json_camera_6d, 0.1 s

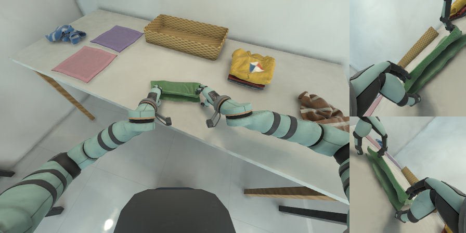R 113 -80 558, -21 7 98, -37 -93 -2, 39, tips 12 14 105, 18 64 106, 3 66 105. L -69 -81 558, 5 2 100, -9 100 -2, 39, tips 13 -13 105, 18 -65 105, 4 -64 105. Base. Head 0 45. Camera 467, 0 -51 -86
{"right": {"position": [0.113, -0.080, 0.558], "rotation": [-0.905, 0.366, -0.217, -0.371, -0.928, -0.017], "gripper": 0.039, "thumb": [0.012, 0.014, 0.105], "index": [0.018, 0.064, 0.106], "middle": [0.003, 0.066, 0.105]}, "left": {"position": [-0.069, -0.081, 0.558], "rotation": [0.995, 0.087, -0.047, -0.088, 0.996, -0.017], "gripper": 0.039, "thumb": [0.013, -0.013, 0.105], "index": [0.018, -0.065, 0.105], "middle": [0.004, -0.064, 0.105]}, "base": [0.000, 0.000, 0.000], "head": [-0.001, 0.780]}

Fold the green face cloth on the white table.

{"right": {"position": [0.114, -0.076, 0.556], "rotation": [-0.909, 0.361, -0.210, -0.376, -0.926, 0.036], "gripper": 0.046, "thumb": [0.012, 0.011, 0.105], "index": [0.017, 0.069, 0.105], "middle": [0.004, 0.069, 0.105]}, "left": {"position": [-0.070, -0.077, 0.556], "rotation": [0.995, 0.087, -0.048, -0.091, 0.993, -0.076], "gripper": 0.046, "thumb": [0.013, -0.011, 0.105], "index": [0.018, -0.070, 0.105], "middle": [0.004, -0.070, 0.105]}, "base": [0.000, 0.000, 0.000], "head": [0.001, 0.779]}
